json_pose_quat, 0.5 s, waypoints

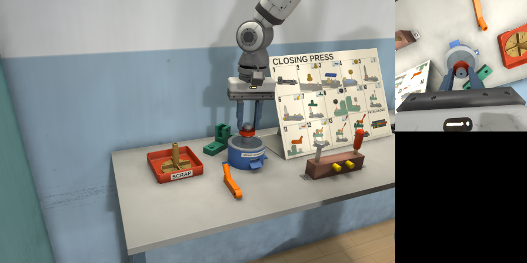R 523 13 111, 1 0 -100, 80 60 0, 32. Camera 229 680 408, 51 -76 -40, -83 -56 0
{"arm": {"position": [0.523, 0.013, 0.111], "rotation": [0.004, 0.446, 0.895, -0.001], "gripper": 0.032}}

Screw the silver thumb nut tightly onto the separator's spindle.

{"arm": {"position": [0.523, 0.013, 0.112], "rotation": [0.003, -0.097, 0.995, 0.002]}}
